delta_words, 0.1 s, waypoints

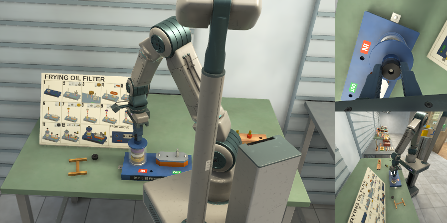R -82 898 1221, 0 100 0, -42 0 91, 27. Base. Camera 1060, 2 54 84, 100 -4 0

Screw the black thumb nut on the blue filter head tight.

R right 1 away 1 cw 27 tipright 1 close 7 B500500500
